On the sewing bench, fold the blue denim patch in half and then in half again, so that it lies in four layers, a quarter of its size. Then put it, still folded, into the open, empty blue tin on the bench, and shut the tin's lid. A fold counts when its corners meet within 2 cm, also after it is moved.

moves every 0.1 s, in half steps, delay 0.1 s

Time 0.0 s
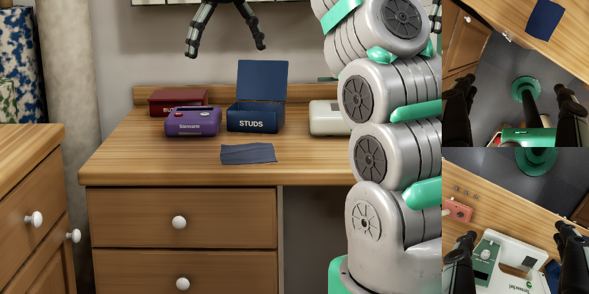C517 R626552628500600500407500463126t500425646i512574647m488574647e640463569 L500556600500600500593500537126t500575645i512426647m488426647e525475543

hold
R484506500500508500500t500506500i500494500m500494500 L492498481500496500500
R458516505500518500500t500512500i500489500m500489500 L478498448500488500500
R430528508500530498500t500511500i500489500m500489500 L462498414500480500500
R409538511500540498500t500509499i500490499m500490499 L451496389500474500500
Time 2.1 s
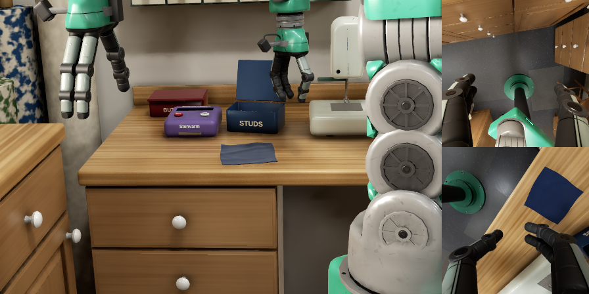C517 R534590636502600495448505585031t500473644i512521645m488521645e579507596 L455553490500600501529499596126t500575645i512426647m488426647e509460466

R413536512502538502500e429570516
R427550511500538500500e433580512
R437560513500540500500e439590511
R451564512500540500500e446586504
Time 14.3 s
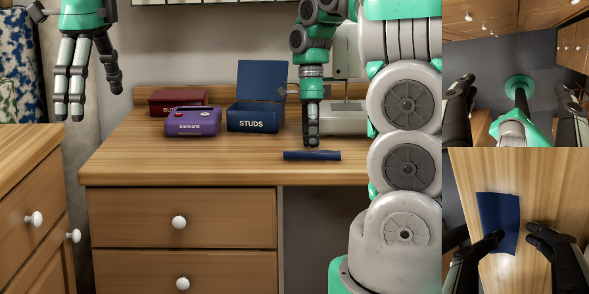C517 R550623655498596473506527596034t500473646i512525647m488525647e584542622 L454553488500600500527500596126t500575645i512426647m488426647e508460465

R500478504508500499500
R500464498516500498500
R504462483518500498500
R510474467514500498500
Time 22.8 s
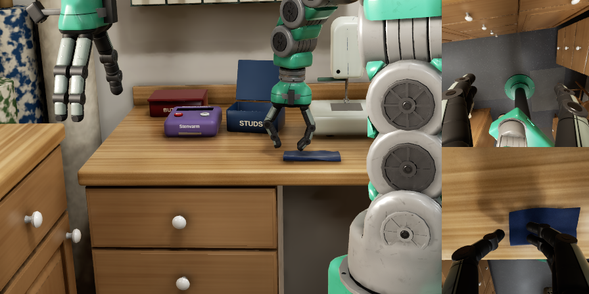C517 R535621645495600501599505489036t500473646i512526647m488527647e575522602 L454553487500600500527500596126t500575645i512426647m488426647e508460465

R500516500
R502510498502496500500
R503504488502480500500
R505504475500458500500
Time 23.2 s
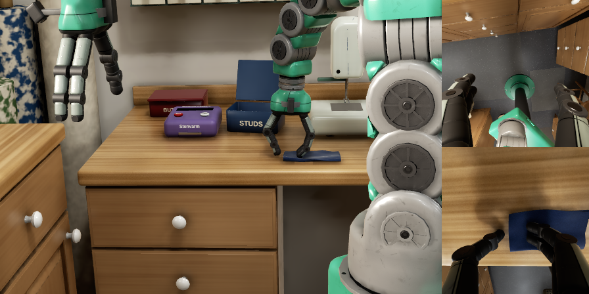C517 R535625645495600501599505490035t500473646i512526647m488526647e574524602 L454553487500600500527500596126t500575645i512426647m488426647e508460465

R508504465500440500500m500501500
R509504459500428500500i500501500
R512502452498420500500
R516502452498414500500m500503501
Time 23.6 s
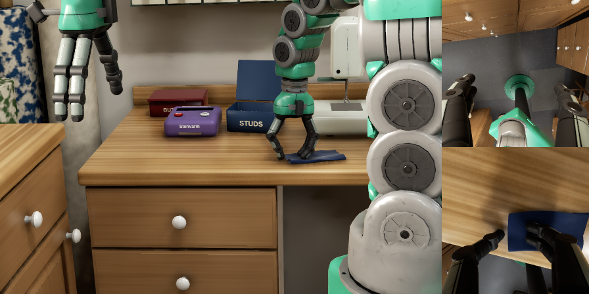C517 R537625637496600499593504535034t500473646i512525646m488524646e575520598 L454553487500600500527500596126t500575645i512426647m488426647e508460465

R520502451498410500500
R523502453498412500500
R521502459498416500500
R522502463500422500500m500502501
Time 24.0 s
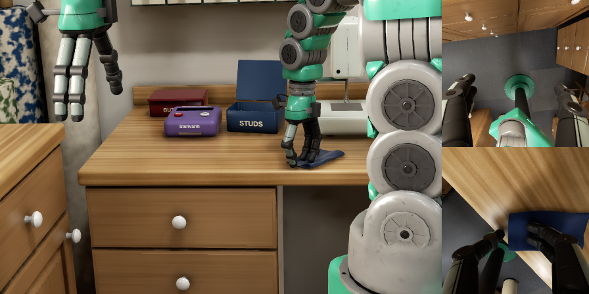C517 R541625628497600496554505584035t500473646i512526646m488526646e576515593 L454553487500600500527500596126t500575645i512426647m488426647e508460465

R519504470500432500500m500502501
R515504476500446498500e509492491
R509506477511468495500i500500501e497488472
R501510478528488495500e479486440
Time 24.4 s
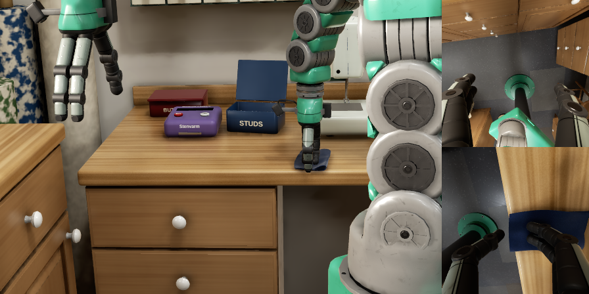C517 R545625622499600497513503599036t500473646i512527646m488527647e577512588 L454553487500600500527500596126t500575645i512426647m488426647e508460465

R495514478540498495500
R498516480544500495500i500499500
R500516480548502494500i500498500m500499500 L500500500
R500516480548502494500i500496500m500498500e438534366
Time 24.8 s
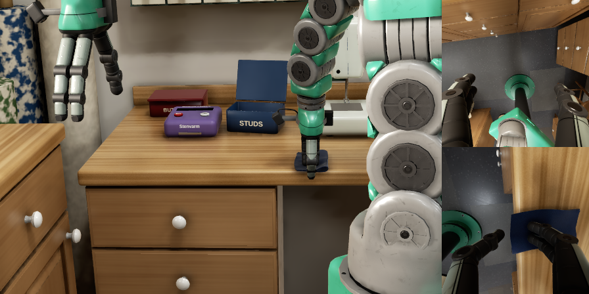C517 R545627618503597526509474596039t500473646i512529647m488529647e567512566 L454553487500600500527500596126t500575645i512426647m488426647e508460465

R498516484548500494500m500497500e442550370
R497514488546500497500i500495499m500496499e449566373
R499512494542500497500
R498508500536500496500i500496499m500497499
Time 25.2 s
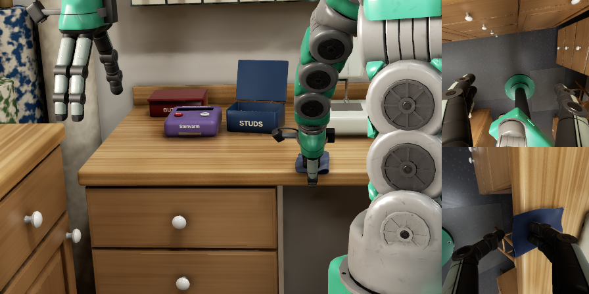C517 R545630616506582557508443582037t500473646i512527647m488527647e557524539 L454552488500600500527500596126t500575645i512426647m488426647e508460465

R498502500522500497500
R498496500t500502500i500496499m500497500
R500494500t500503499i500497499m500498500
Rt500502500i500499500m500499500
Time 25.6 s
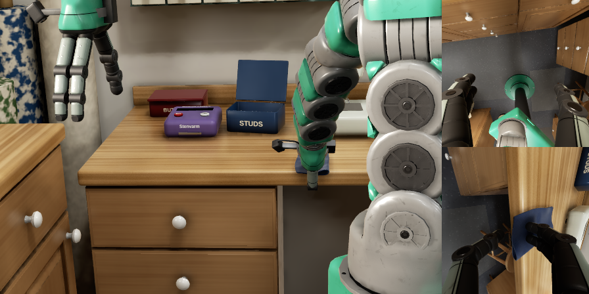C517 R545630617507574567508433574032t500474646i512523646m488524646e556531531 L454552488500600500527500596126t500575645i512426647m488426647e508460465

R500498502t500501500
R500496504t500504499i500498500m500497499
R501496506t500504500i500497500m500496500
R501496506t500504500i500496500
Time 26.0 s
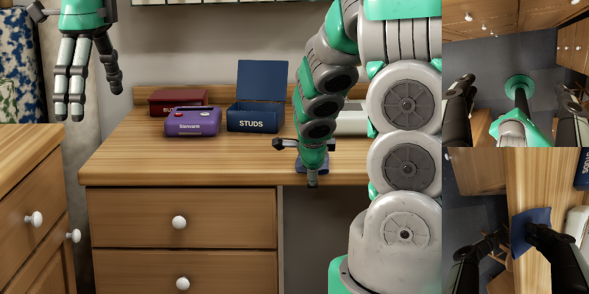C517 R545629617507574567508433574030t500476645i512523646m488523646e556530531 L454552488500600500527500596126t500575645i512426647m488426647e508460465

R500494504t500503501i500496501m500497501
R500494504t500504500i500496500m500496500
R500492504t500504500i500495500m500495500
R500492504t500505500i500495500m500495500
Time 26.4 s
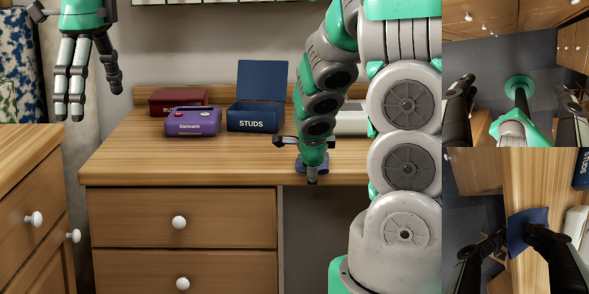C517 R545628618507574567508433574020t500481645i512518647m488519647e556529532 L454553488500600500527500596126t500575645i512426647m488426647e508460465

R500492502t500504500i500495500m500495500
R500492502t500505500i500495500m500495500
R500492502t500505500i500495500m500495500
R500494504t500505500i500495500m500495500
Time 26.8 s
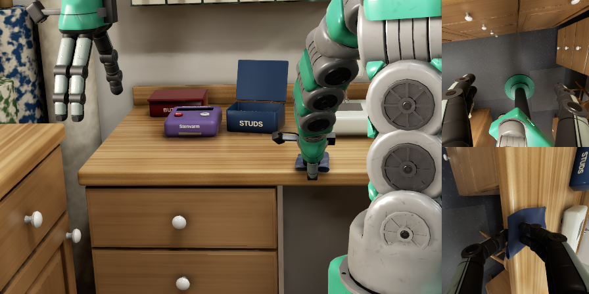C517 R545626619507574567508433574008t500487645i512512647m488512647e557527533 L454552488500600500527500596126t500575645i512426647m488426647e508460465

R500496502t500505500i500495500m500495500
Rt500505500i500495500m500495500
Rt500505500i500495500m500495500
Rt500505500i500494500m500495500
